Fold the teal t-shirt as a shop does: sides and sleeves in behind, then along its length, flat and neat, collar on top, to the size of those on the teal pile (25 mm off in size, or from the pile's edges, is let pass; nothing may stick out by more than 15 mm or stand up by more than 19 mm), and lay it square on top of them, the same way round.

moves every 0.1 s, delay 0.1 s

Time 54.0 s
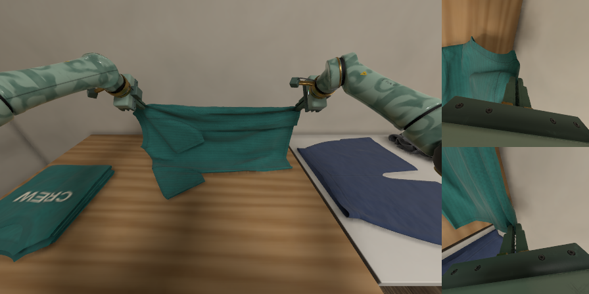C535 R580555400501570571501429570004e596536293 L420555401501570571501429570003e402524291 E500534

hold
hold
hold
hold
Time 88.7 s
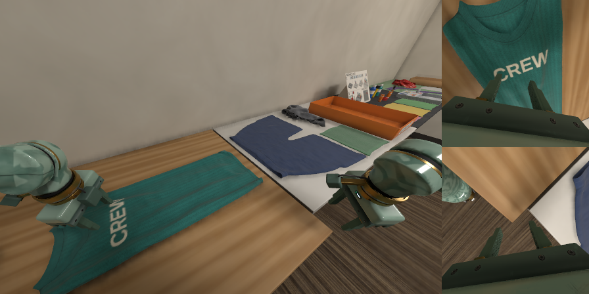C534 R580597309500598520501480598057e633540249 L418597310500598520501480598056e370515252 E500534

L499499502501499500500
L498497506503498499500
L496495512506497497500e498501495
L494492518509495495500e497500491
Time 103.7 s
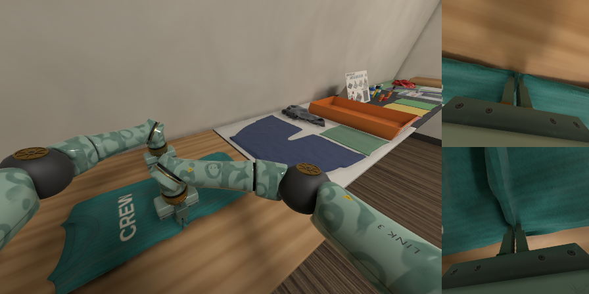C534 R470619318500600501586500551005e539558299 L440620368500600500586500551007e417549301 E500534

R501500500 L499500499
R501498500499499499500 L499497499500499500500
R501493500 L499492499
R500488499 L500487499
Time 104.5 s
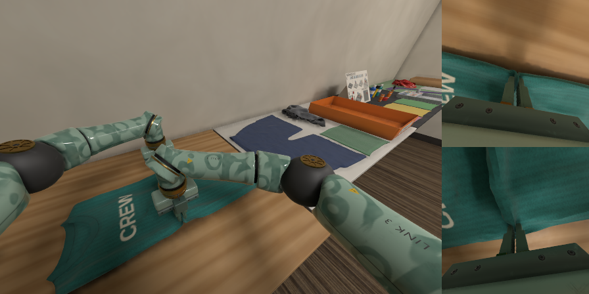C534 R470612318501600500586499552005e539553300 L440612367500600500586500552006e415545300 E500534

R500480499 L501480498
R501480499 L501480499
R501481499 L501480499
R500480499 L500480499
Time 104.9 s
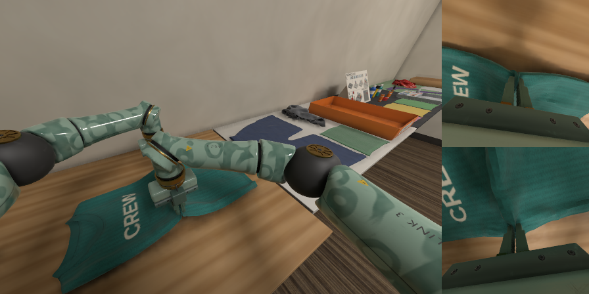C534 R470603318501600500586500552005e540548300 L440603367500600500586500552006e414540300 E500534

R500480499 L500480498
R500480499 L500480499
R501480498 L501480499
R501480499 L501480499
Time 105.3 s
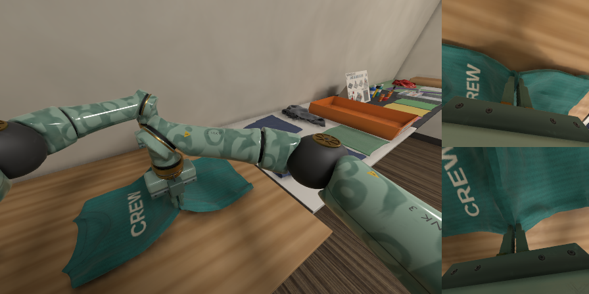C534 R470594317500600500586500552005e540542300 L440595367500600500585500552006e414535299 E500534

R501480499 L501480499
R500480499 L500480499
R500480499 L500480499
R500481499 L500480498
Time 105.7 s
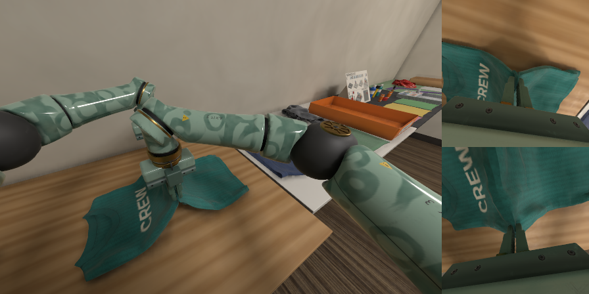C534 R470586317500600500586500552005e540537300 L440586367500600500585500552006e414531299 E500534

R501483499 L500483498
R501486499 L501485499
R500490499 L501489499
R500493499 L500492499
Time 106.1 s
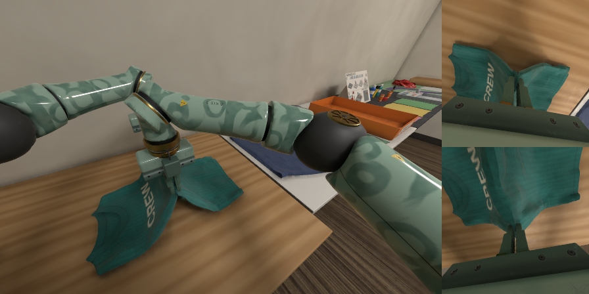C534 R471579317500600500586500552005e540532299 L441579367500600500585500552006e415527298 E500534

R500496499
hold
hold
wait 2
R500498499 L501497500499501499500
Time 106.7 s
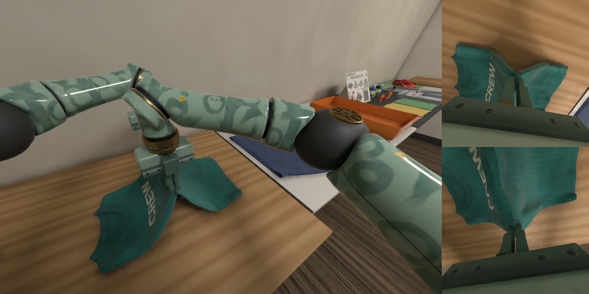C534 R470578317500600500586500552005e539531299 L440578366500600500585500552006e416526298 E500534

R500496498 L501495500
R500494498 L501494499
R500493498500501500500 L501493498
R501492498 L501491498
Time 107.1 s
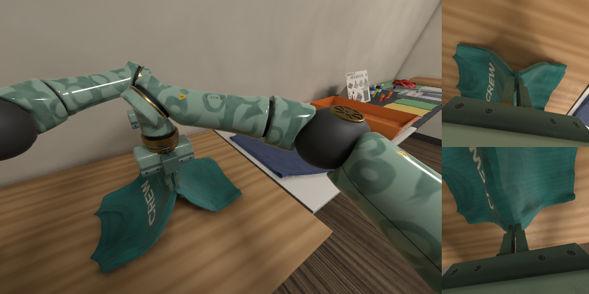C534 R470577317500600500586500552005e539530299 L441577367501600499586500551006e417525298 E500534

R501491498 L501490498501500500500
R501490498501500500500 L501489498
R501489497e500495499 L500489497
R501488497500500499500e500495498 L501488497500500499500
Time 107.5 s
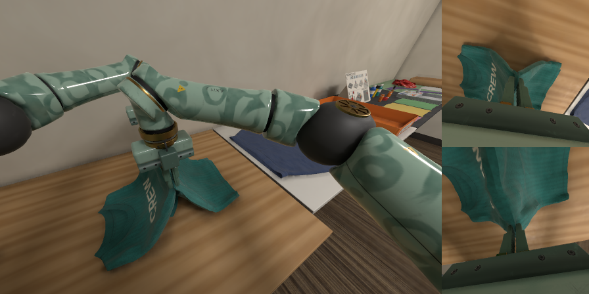C534 R471573316500600500586500551005e539528298 L441573366501600500586499551006e416523298 E500534

R501486497500500499500e497494498 L501486497
R501485497e500490497 L501484497
R502484496501500499500e499489497 L502483496
R503483496e499489497 L503482495501500499500
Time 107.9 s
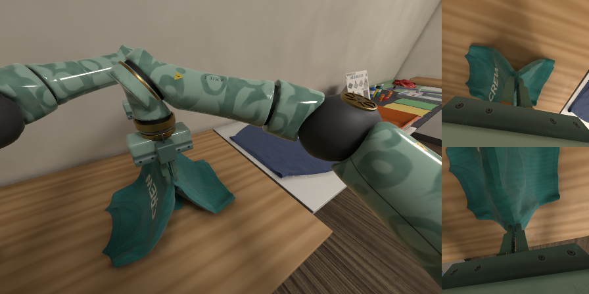C535 R471568315501600501586499551005e539525298 L441568365502600500586499551006e417520297 E500534

R502482495500500499500e499488496 L502483495
R502482495500500499500 L501482495
R502482495501500499500 L502481494500500499500
R503481495501500499500 L503481494
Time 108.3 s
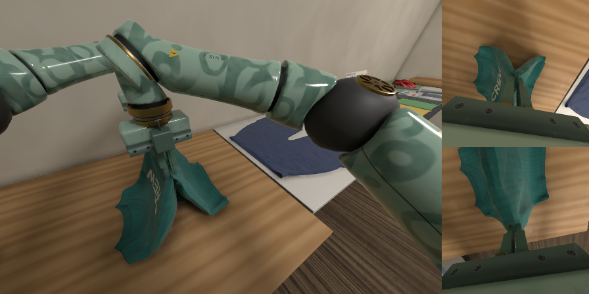C534 R472560313503600501586497551005e539519296 L442560363502600501586497551006e416516295 E500534

R503482494 L503481494501500499500
R502482494500500499500 L503482495501500499500
R503482495501500499500 L502482494
R503482494501500498500 L502482493500500499500
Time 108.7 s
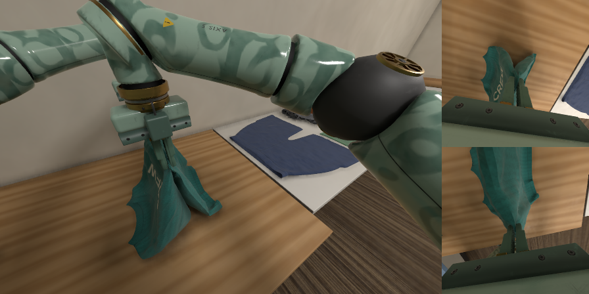C534 R473552311504600502586496551005e539514294 L443552361504600502586495551006e416512293 E500534

R504481494 L502480493501499498500
R504480494501499499500 L502480493
R504480494501498499500 L501480492501498499500
R505480494501497498500 L502480491501497499500
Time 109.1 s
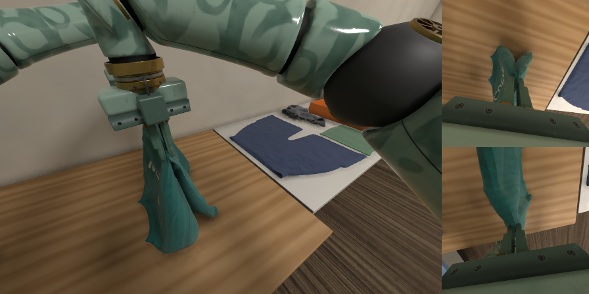C534 R474544309505600503585494552005e539508291 L444544359506600503585493552006e416508291 E500534

R506480493501497498500 L501479490501497498500
R507481493501497498500 L500481490500497498500
R507483494501497498500 L501482490500497499500
R507485494501497499500 L501484489501496499500
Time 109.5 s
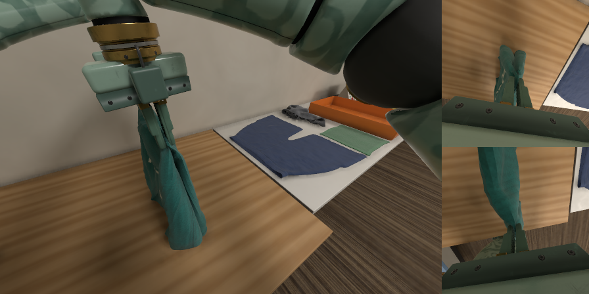C534 R477536307508600505583491555005e539501287 L444536355508600505583491555006e415504288 E500534

R507486494501496499500 L501486488501496499500
R507488493501496498500 L501488488501496498500
R508490494501496498500 L501490488501496498500
R509492494501495499500 L501492488501495499500
